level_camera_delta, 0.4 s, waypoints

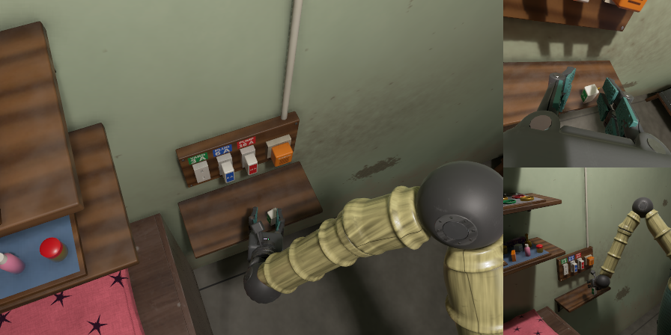R 39 1057 367, 6 56 83, 100 0 -7, 50. Base. Camera 1177, 0 90 44, 100 0 0

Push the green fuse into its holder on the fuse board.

R487511482500556499500 B500500500
